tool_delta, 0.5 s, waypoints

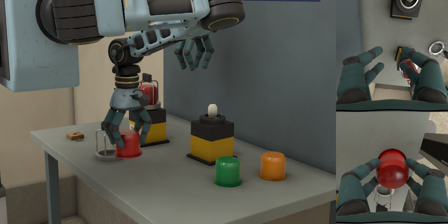R -101 355 1202, 0 100 0, -80 0 -60, 45, tips 19 -29 130, 19 32 131, -19 31 131, -19 -30 131. L 78 202 1462, 0 100 0, -75 0 -66, 33, tips 19 24 131, 19 -25 131, -19 -24 131, -19 24 131. Base. Camera 453, 0 23 97, 100 0 0

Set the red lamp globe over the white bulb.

R509385420500500500485t500514497i500478494m500477494r500520494 L397456493500499500499t500500500i500500500m500500500r500500500 B500500500
